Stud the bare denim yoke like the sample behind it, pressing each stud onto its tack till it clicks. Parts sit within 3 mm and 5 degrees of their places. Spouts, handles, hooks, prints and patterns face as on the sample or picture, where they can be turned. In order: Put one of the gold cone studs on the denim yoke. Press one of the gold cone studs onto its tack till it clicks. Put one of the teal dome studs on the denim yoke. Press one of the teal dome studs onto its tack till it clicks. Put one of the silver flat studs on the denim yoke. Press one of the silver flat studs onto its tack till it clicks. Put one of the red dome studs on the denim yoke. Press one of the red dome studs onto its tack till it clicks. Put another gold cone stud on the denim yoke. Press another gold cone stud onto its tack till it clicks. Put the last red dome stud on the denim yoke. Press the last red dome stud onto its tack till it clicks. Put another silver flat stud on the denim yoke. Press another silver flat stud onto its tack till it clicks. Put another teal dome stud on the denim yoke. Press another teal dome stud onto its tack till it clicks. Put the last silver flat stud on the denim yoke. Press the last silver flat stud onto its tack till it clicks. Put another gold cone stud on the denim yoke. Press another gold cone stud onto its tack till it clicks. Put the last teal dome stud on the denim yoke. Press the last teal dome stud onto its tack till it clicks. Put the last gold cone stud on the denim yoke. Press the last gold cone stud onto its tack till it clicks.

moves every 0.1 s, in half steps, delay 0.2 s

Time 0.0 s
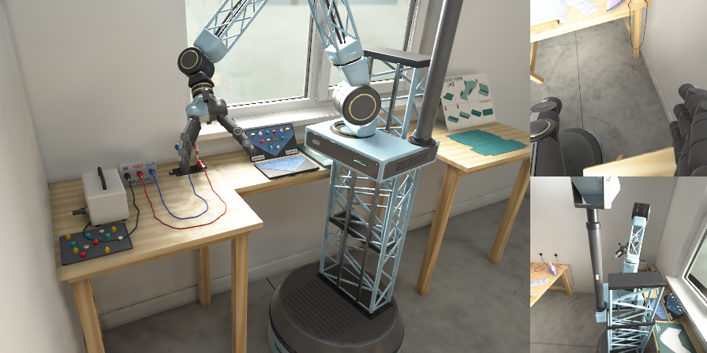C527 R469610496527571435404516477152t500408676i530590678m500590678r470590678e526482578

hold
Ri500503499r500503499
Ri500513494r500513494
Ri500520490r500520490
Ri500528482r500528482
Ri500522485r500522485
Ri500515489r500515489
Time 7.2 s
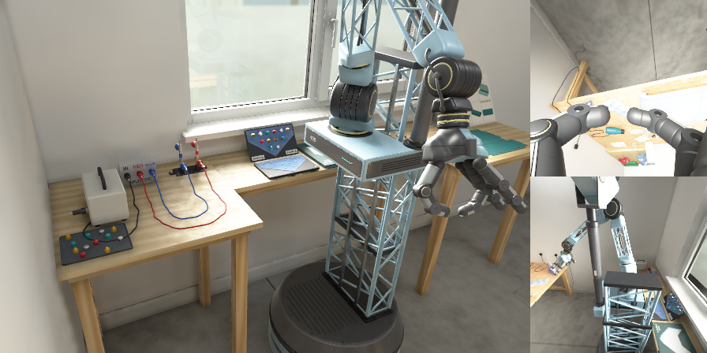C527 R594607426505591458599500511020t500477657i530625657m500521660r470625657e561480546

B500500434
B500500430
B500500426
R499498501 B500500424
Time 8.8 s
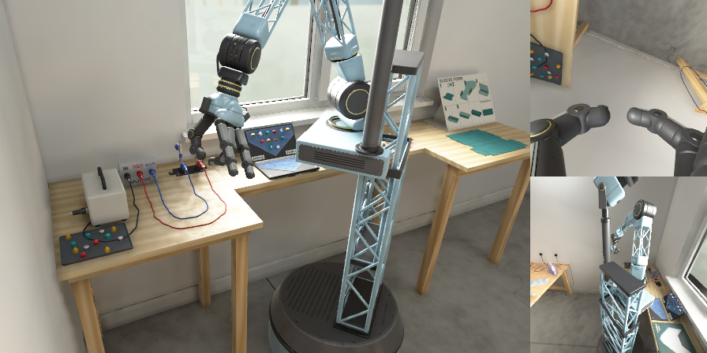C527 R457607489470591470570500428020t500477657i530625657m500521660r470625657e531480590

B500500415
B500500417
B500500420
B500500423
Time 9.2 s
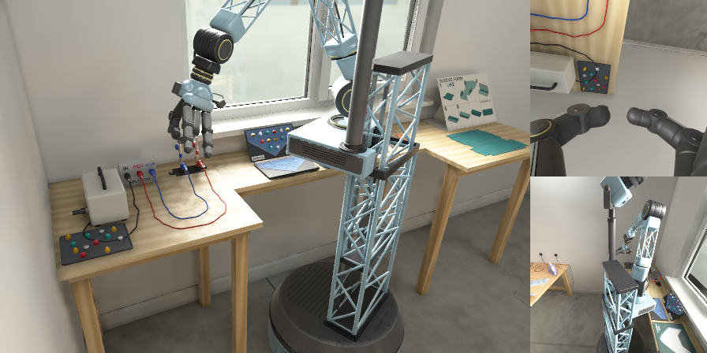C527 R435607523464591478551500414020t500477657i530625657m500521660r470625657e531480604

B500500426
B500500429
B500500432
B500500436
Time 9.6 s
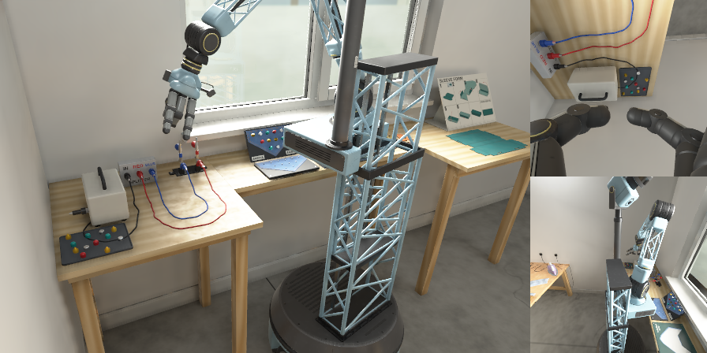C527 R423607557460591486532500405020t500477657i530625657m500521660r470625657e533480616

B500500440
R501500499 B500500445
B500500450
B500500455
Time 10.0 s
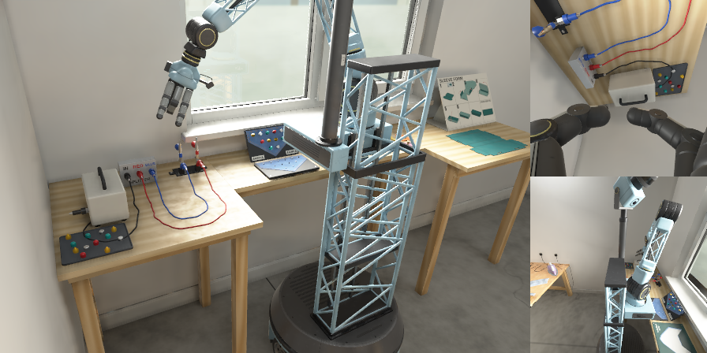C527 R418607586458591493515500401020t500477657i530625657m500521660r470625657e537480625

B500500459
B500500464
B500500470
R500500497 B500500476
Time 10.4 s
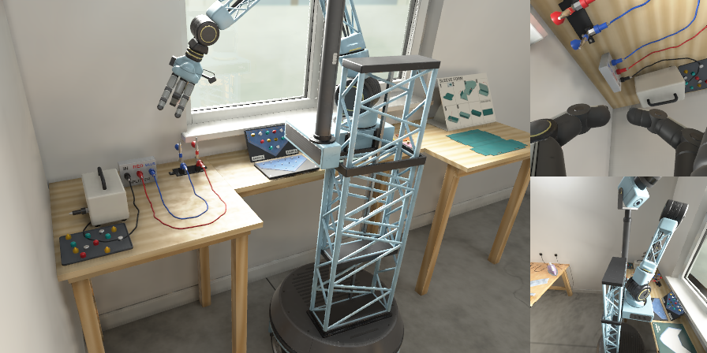C527 R418607606458591498504500400020t500477657i530625657m500521660r470625657e541480631

B500500481
B500500486
B500500492
R501498499 B498500496
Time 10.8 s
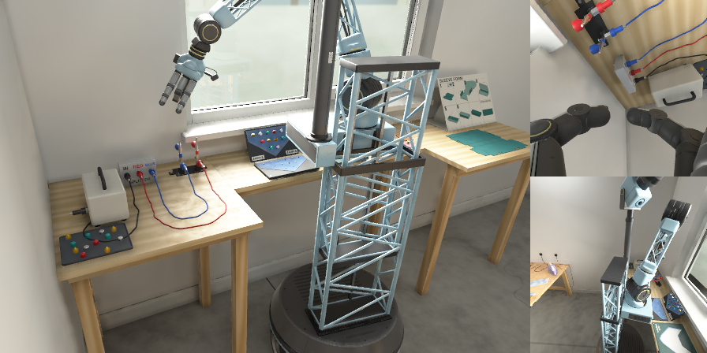C527 R419608615457591501498500400020t500477657i530625657m500521660r470625657e543480633

B493500493
B484500483
B474501472
R501500501 B465501462
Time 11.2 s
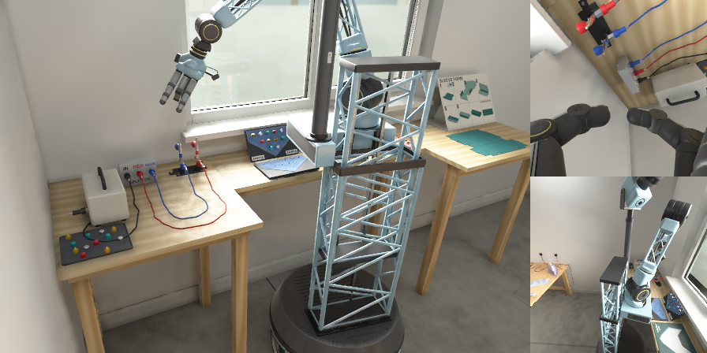C527 R420607616458591502495500400020t500477657i530625657m500521660r470625657e544480632

B457502454
B449502445
R501498501 B442503437
B436504431
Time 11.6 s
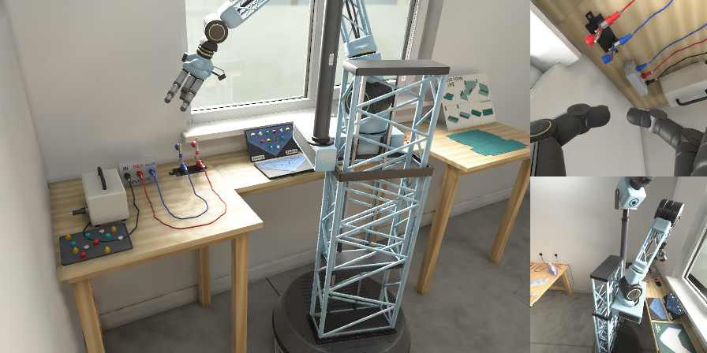C527 R426608621458591506485500401020t500477657i530625657m500521660r470625657e550480625

B431505426
B427505423
R500500500 B425505421
B424506419
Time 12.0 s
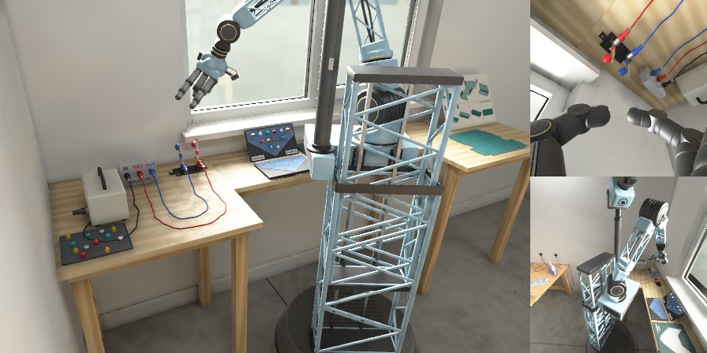C527 R441607628460591515463500407020t500477657i530625657m500521660r470625657e564480602

B424506419
B426506421
B428505425
B432505428
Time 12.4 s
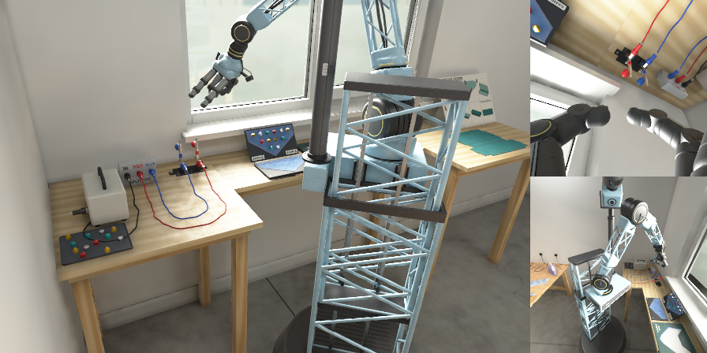C527 R458607631465590524443500418020t500477657i530625657m500521660r470625657e571480577

B436504433
R500500500 B443504438
B450503447
R500500500 B458503455
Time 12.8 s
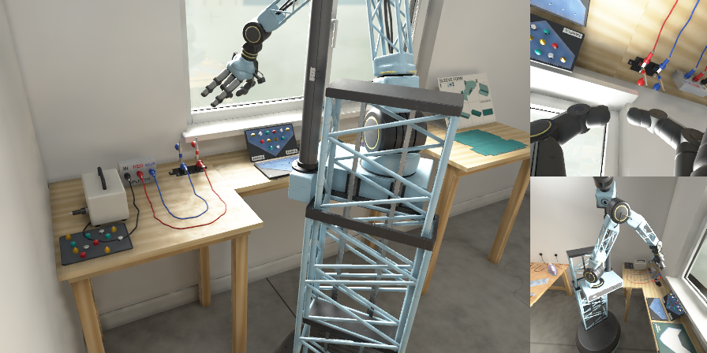C527 R472607630470590530428500430020t500477657i530625657m500521660r470625657e573480556

B465502465
R499500499 B474501474
B484501486
R497500500
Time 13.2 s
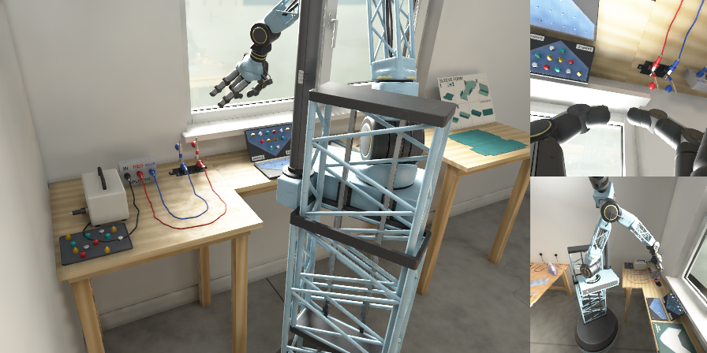C527 R479607628474590533421500438020t500477657i530625657m500521660r470625657e572480543

B499501502
B501501511
B501501522
R497500497 B500501533
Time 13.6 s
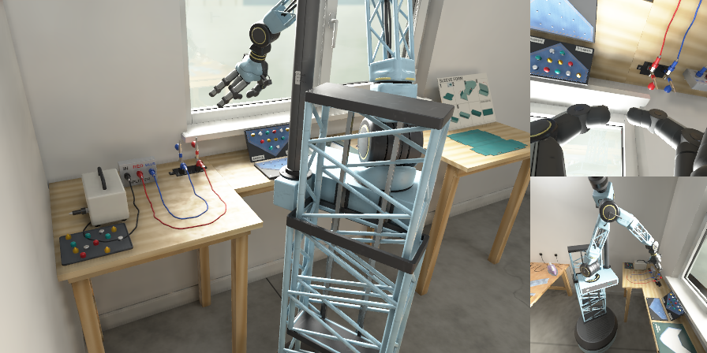C527 R477607626473591533422500438020t500477657i530625657m500521660r470625657e571480542

B500501543
R497500497 B500501552
B500501560
B500501566
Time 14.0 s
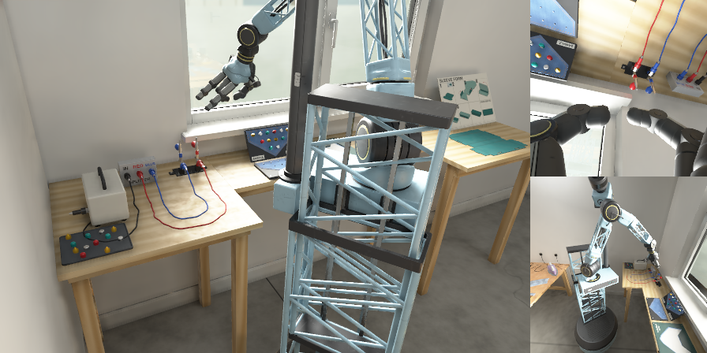C527 R462607614470591530429500429020t500477657i530625657m500521660r470625657e564480542

B500501572
B500501577
R499500499 B499501580
B499501582
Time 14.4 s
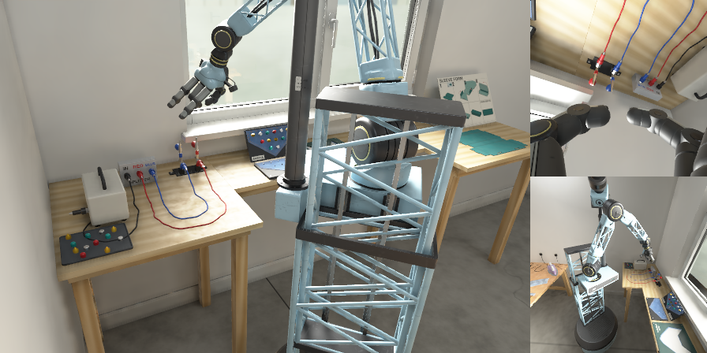C527 R438607590465591523444500417020t500477657i530625657m500521660r470625657e553480539

B499501583
B500501583
B500501581
B499501577
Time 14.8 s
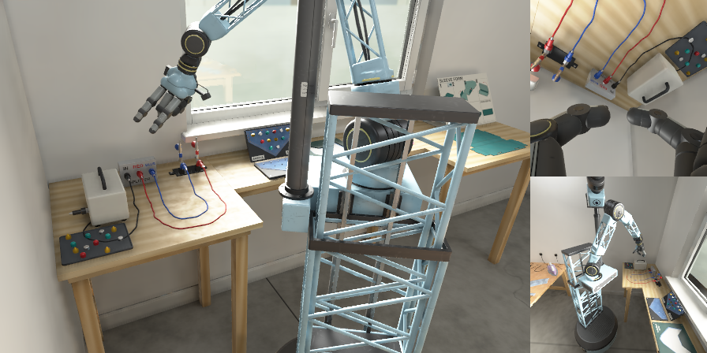C527 R417607556460591515465500406020t500477657i530625657m500521660r470625657e540480533

B499501571
R503498500 B499501567
B499501560
B499501552
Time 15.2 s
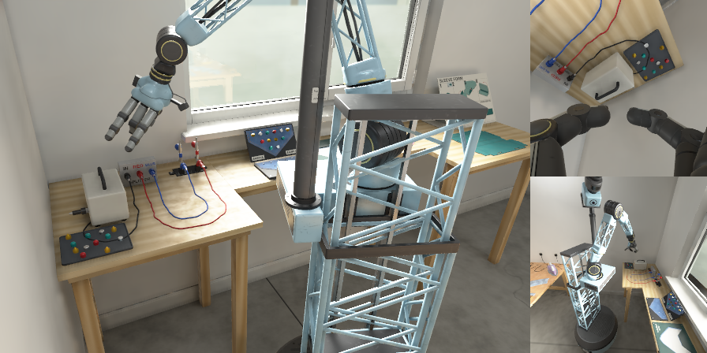C527 R406607523458591507485500401020t500477657i530625657m500521660r470625657e531480525

R501500501 B499501544
B499501535
B499501525
R501498501 B499501515
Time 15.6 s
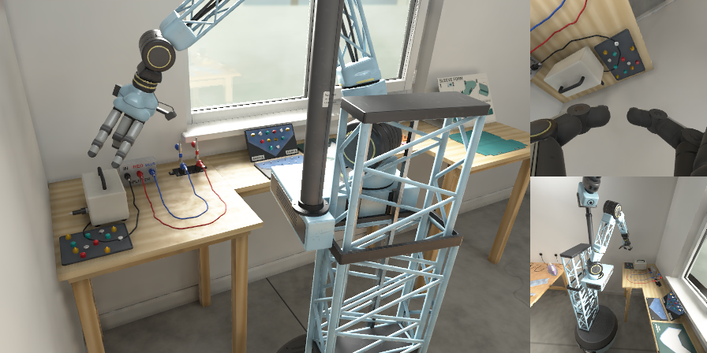C527 R402607502458591501497500400020t500477657i530625657m500521660r470625657e526480520

R501498504
hold
hold
hold
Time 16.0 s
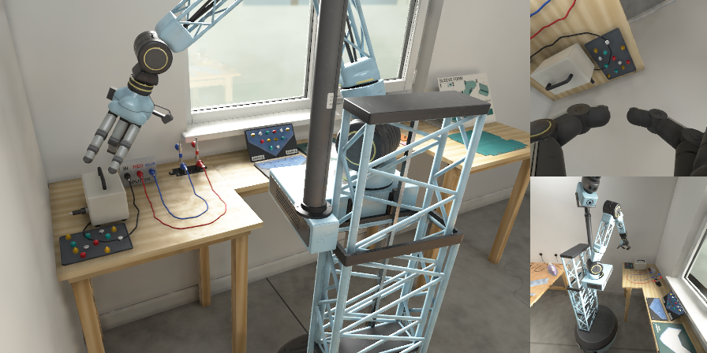C527 R402607497457591500500500400020t500477657i530625657m500521660r470625657e526480518

R500502500 B500500500
R500510500e500512500
R500526500e500526500
R500542500e500540500
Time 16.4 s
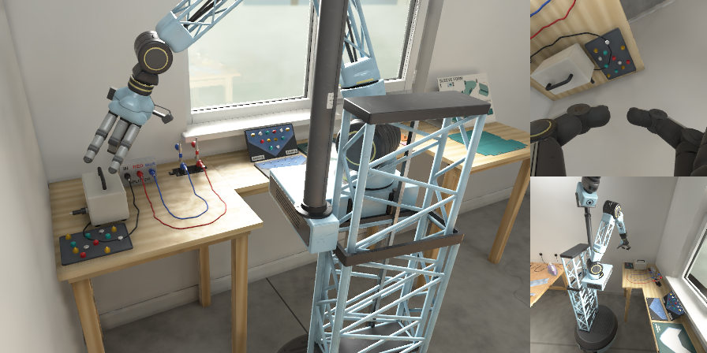C527 R402608497457591500500500400020t500477657i530625657m500521660r470625657e525480519

R500552500e497546500
R501556501e494548500
R501550499e497546500
R501544499e500544500
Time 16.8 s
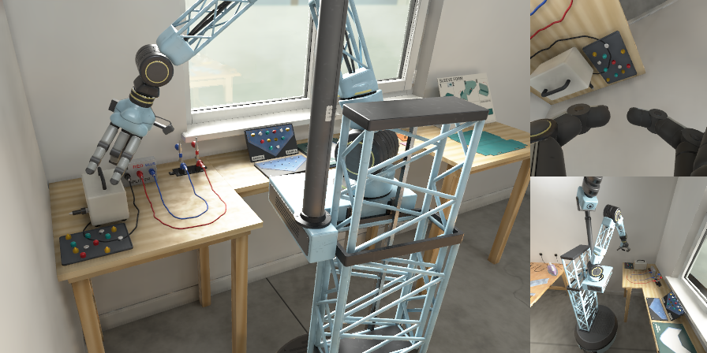C527 R402618497458591500500500400020t500477657i530625657m500521660r470625657e525489519

R500540500e503544500
R500542500e501544499
R500544500e500544500
R500544500e500544500
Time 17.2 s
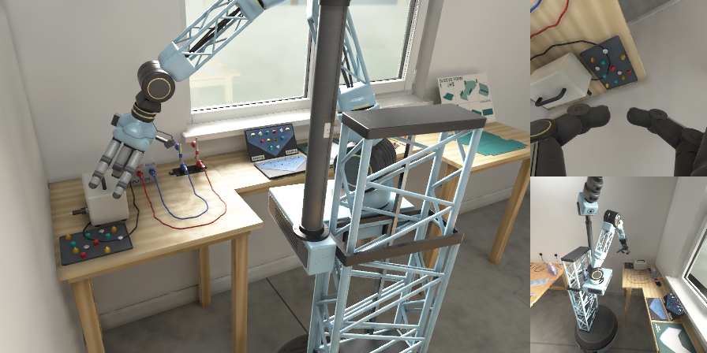C527 R402627497457591500500500400020t500477657i530625657m500521660r470625657e525498519

R501542501e501544501
R500532500e507542499
R501518499e507530499
hold
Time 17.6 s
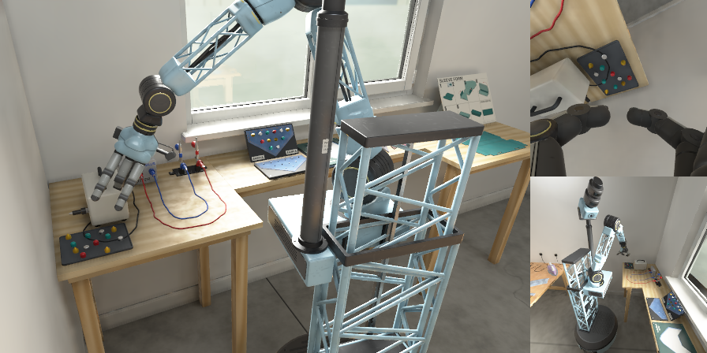C527 R402635497458591500500500400020t500477657i530625657m500521660r470625657e525507519

R501500501
hold
hold
hold
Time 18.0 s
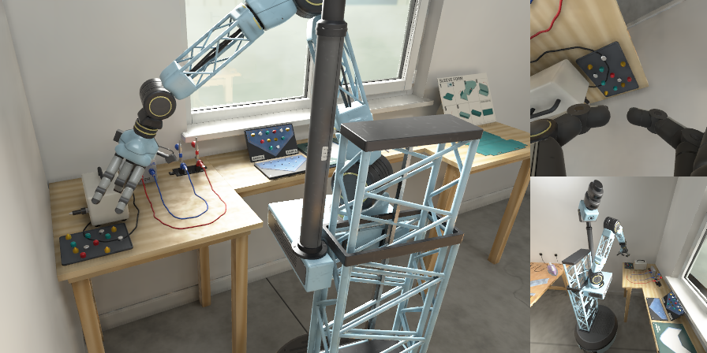C527 R402636497457590500500500400020t500477657i530625657m500521660r470625657e526509518

R496512499500500497500t500498500m500502500
R490526498500498494500
R482548498500496492500m500502500
R476562495499496490500
R469578494500494489500
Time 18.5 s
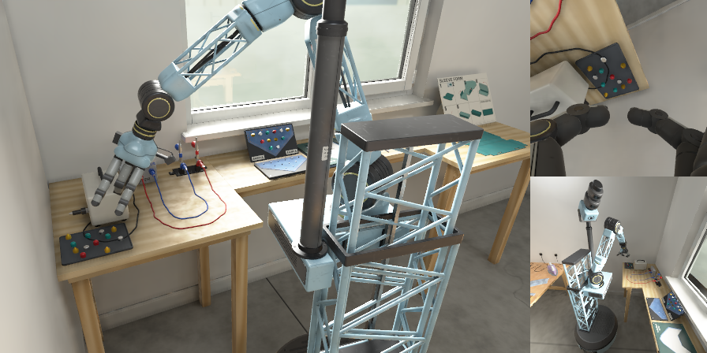C527 R401639497460592500501500400023t500476657i530625657m500522660r470625657e520511521

R463592494499494487500
R463596494499492482500
R465592495498492474500
R468582495498492469500
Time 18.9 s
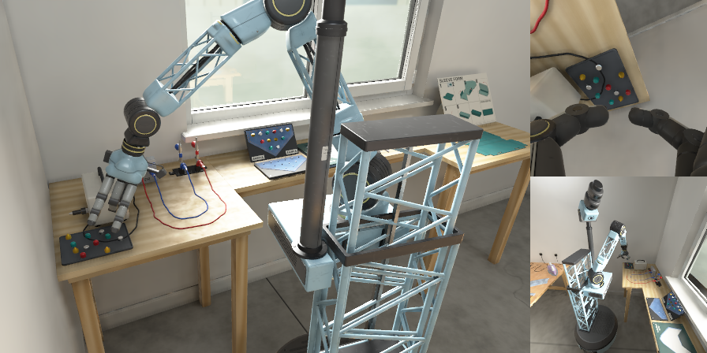C527 R394656496468595498505499400024t500475657i530625657m500523660r470625657e502522527

R468576495496494467500
R470572495496494470500
R473572498496496473500
R482562498497498483500
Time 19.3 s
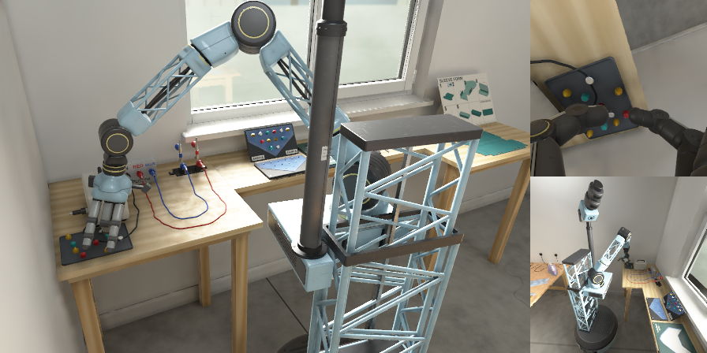C527 R388672495490599495510496401024t500475657i530625657m500523660r470625657e483540533

R489548497499500490500
R499524499
R500508500
hold
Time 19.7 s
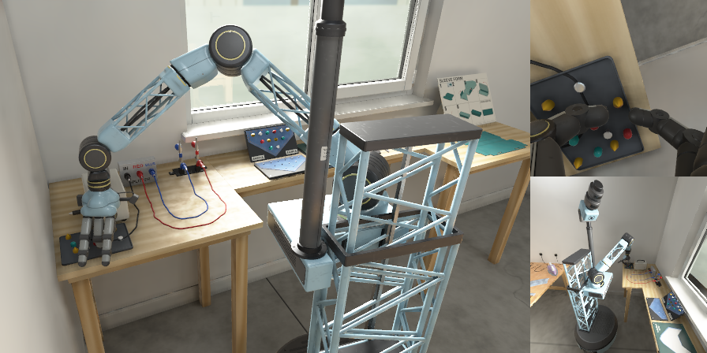C527 R385684494501600493510493401024t500475657i530625657m500523660r470625657e474550535

hold
hold
R499512499t500502500m500498500
R497526497t500506500m500495500
R497530497
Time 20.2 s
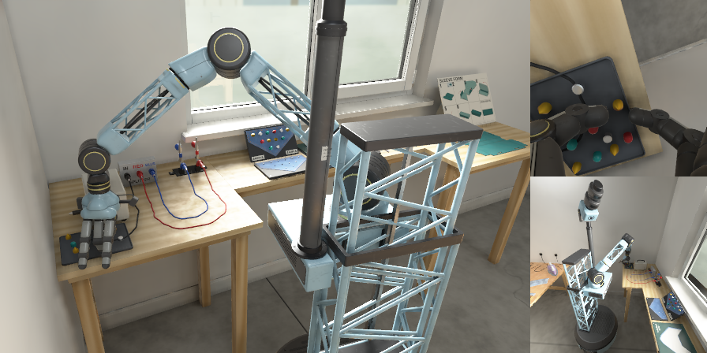C527 R385684494501600493510493401024t500475657i530625657m500523660r470625657e474550534

R499520499m500495500
R500508500t500503500m500495500
Rt500502500m500495500
R500502500t500503500m500495500
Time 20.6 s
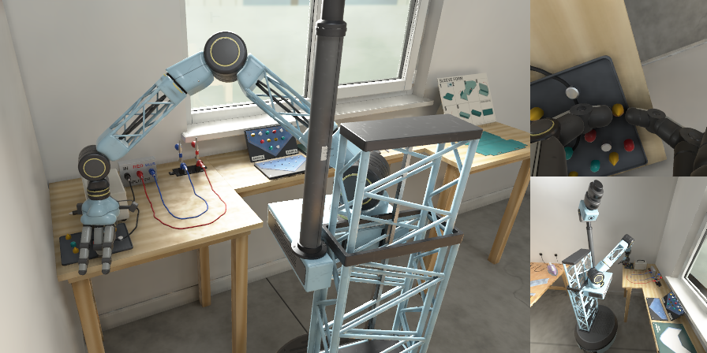C527 R385689494501600493510493401013t500481658i530625657m500518660r470625657e472553534

Rt500503500m500495500
Rt500499500m500499500
Rt500501499i500498502m500496498r500498502
Rt500503498i500494505m500494496r500494505
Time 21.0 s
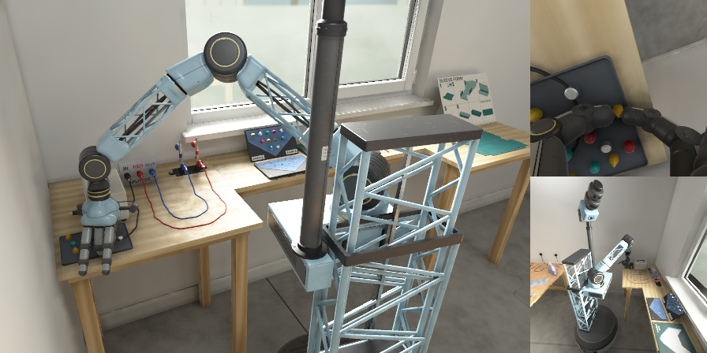C527 R385689494501600493510493401008t500482658i530625657m500514661r470625657e472553534

R501496501t500504497i500493506m500493495r500493506
R501482501i500492506r500492506
R504468504500500503500t500505497i500492506m500492496r500492506
R517454520501502507500i500492506r500492506
R535450542503504511500i500492505r500492505
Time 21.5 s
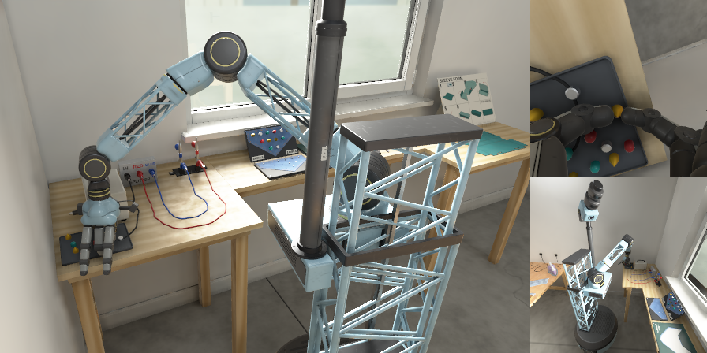C527 R385688494501600493510493401008t500482658i530617663m500513660r470617663e473551534

R554452565504506518500i500492505r500492505
R565460579505510526500i500492505r500492505
R572464589508514531500i500492505r500492505
R576466593509516533500i500492505r500492505
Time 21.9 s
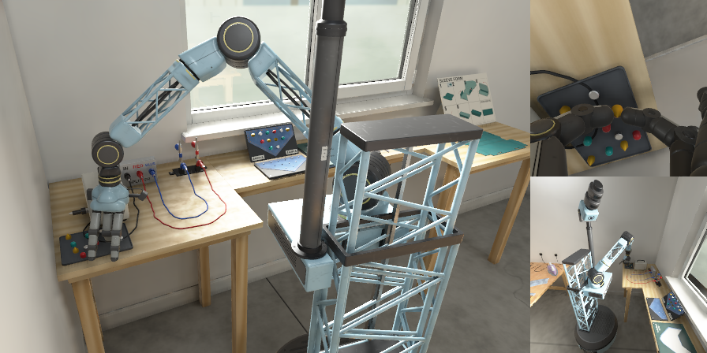C527 R392679503490599495508496400008t500482658i530607670m500513660r470607670e488536537

R579470596509514527500
R579474596508514520500
R576478599507516510500
R576480599506516506500
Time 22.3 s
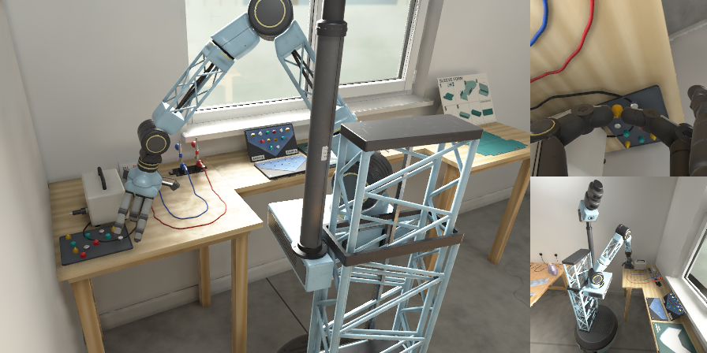C527 R406672522470595503498503400008t500482658i530599675m500513660r470599675e508520532

R576484602504516501500
R576486602504516499500
R574488600504516499500
R576490599503514497500
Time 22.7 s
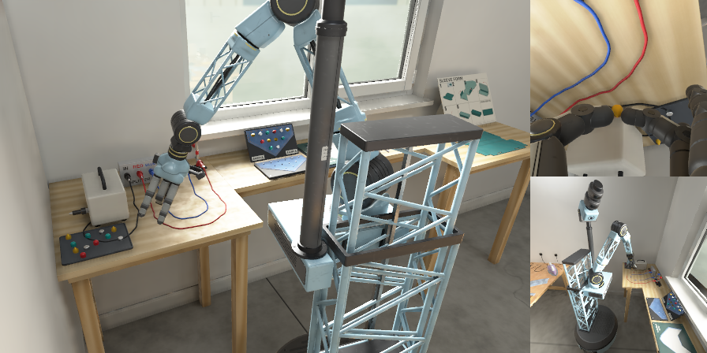C527 R421668543466594510486505401008t500482658i530599675m500513660r470599675e521514533

R577494600503514497500
R574496603504516496500
R574498600504516496500
R576498599504516496500
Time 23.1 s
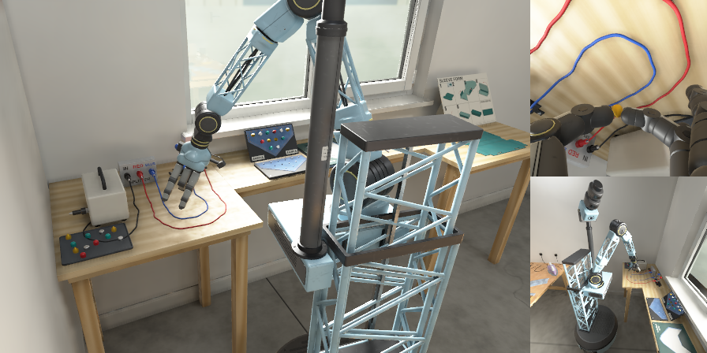C527 R437667563469594515477507403008t500482658i530599675m500513660r470599675e531512537

R577500603503516497500
R576498602503516497500
R576500602503516497500
R576498602503516497500
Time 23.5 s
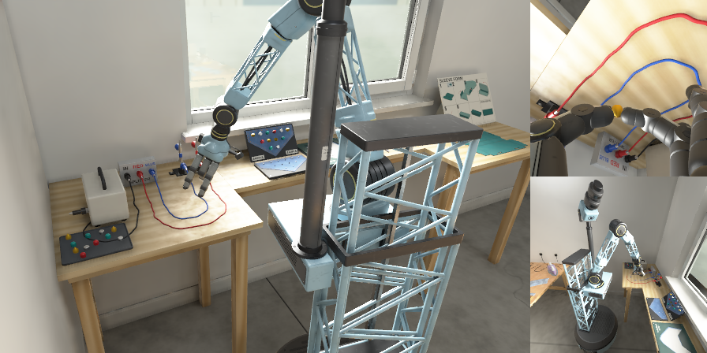C527 R452666583473594520466510406008t500482658i530598675m500513660r470598675e539511542

R576500602503516497500
R576500602501516496500
R577500600499514493500
R576498602496514493500
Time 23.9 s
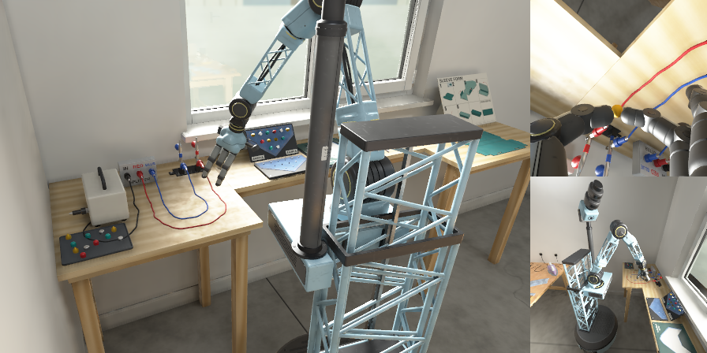C527 R467666604476594524457512411008t500482658i530598675m500513660r470598675e546512548

R576498605490514490500e530520549
R576500605482516487500e529528559
R573500605473516487500e532540577
R574500606466514485500
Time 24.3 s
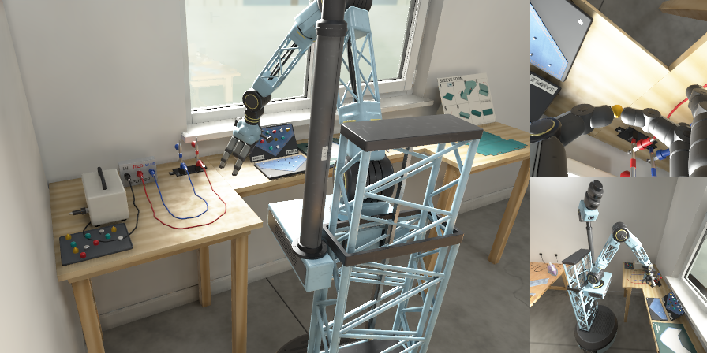C527 R482666624484597521449510415008t500482658i530598675m500513660r470598675e554516558

R572502600468512487500
R563506589473508490500
R548514565483506494500
R530522543
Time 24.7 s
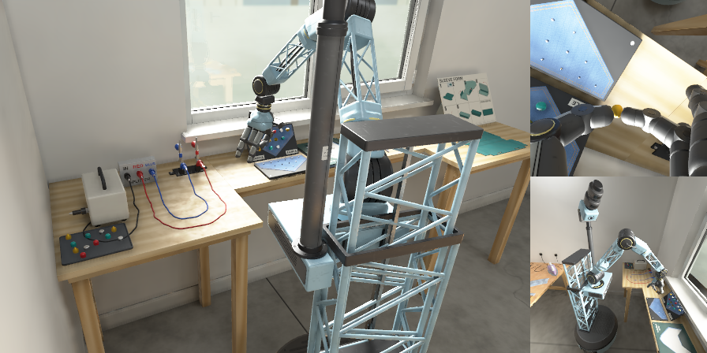C527 R497667644494600500442496419008t500482658i530598675m500513660r470598675e561527576

R512520519499502499500
R503508506
hold
hold
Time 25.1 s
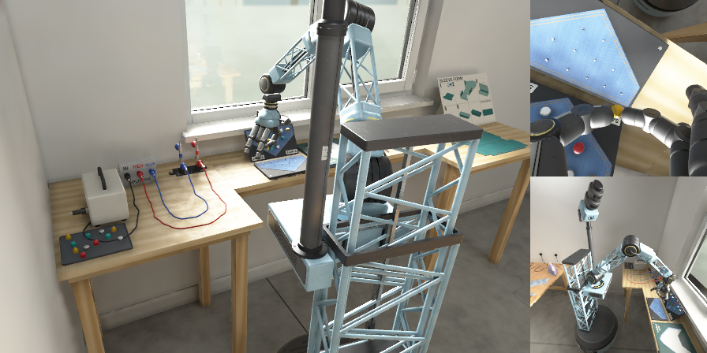C527 R502670652496600494440493421008t500482658i530598675m500513660r470598675e562532582

hold
R499508499
R494516497
R490530493
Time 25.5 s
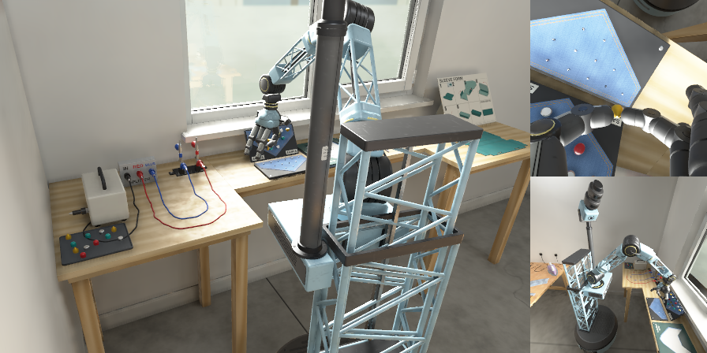C527 R503670652496600495440493421008t500482658i530598675m500513660r470598675e562532581

R486536491
R487538490
R490532493
R496520496
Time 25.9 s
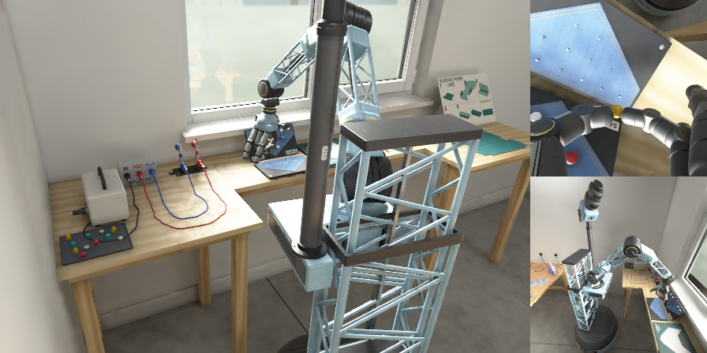C527 R500676650496600495440493421008t500482658i530598675m500513660r470598675e560534584

hold
hold
R499498499
hold
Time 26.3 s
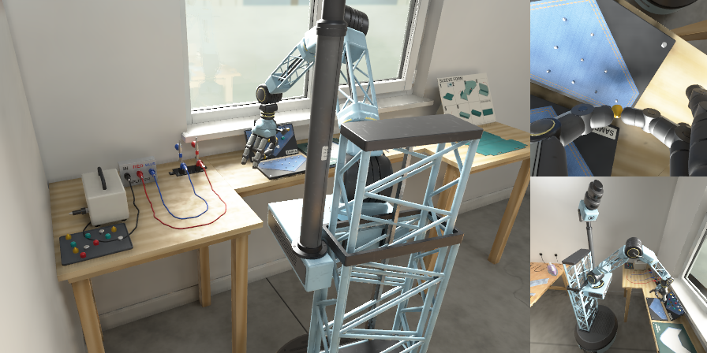C527 R500680650496600495440493421008t500482658i530598675m500513660r470598675e559535585

hold
R500516500
R500532500
R501536499
R501524499
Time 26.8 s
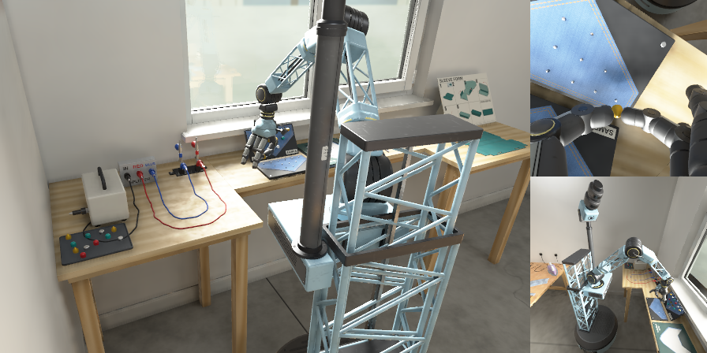C527 R499680650496600495440493421008t500482658i530598675m500513660r470598675e559536585

R503514500
R501512501
hold
R500502500
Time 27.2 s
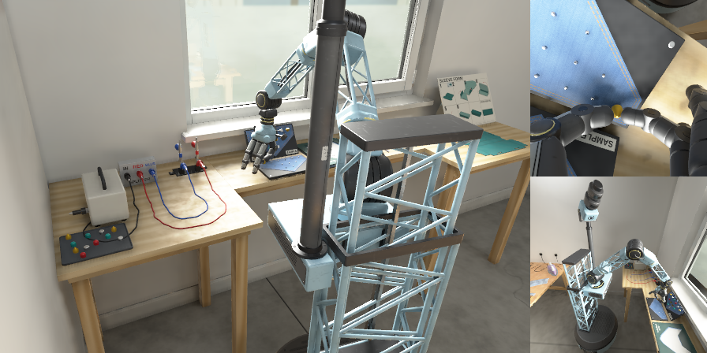C527 R500686649496600495440493421008t500482658i530598675m500513660r470598675e558539588

hold
hold
R500498500t500503499m500496499
Rt500500501m500499500
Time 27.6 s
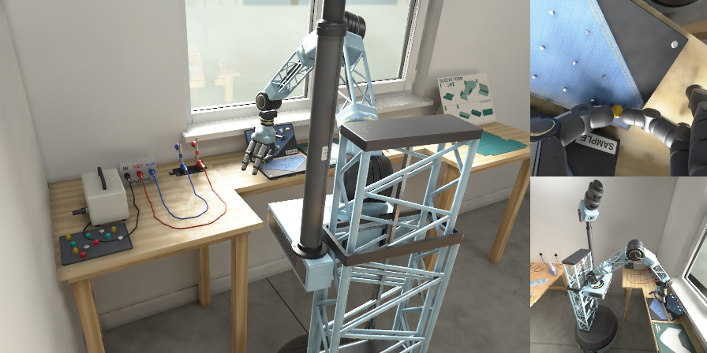C527 R499687650496600495440493421008t500482658i530598675m500513660r470598675e558539588

Rt500499500m500501500
hold
R500496500t500498500m500502500
R500494500t500497500i500509495m500505500r500509495
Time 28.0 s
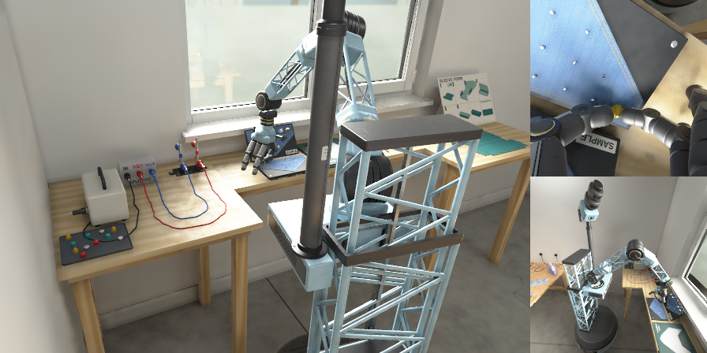C527 R499686650496600495440493421009t500481658i530598675m500513660r470598675e558539588

R499484496t500495500i500515491m500507500r500515491
R495476491t500497500i500519487r500519487
R488478481i500516488m500503500r500516488
R482490476i500511491r500511491
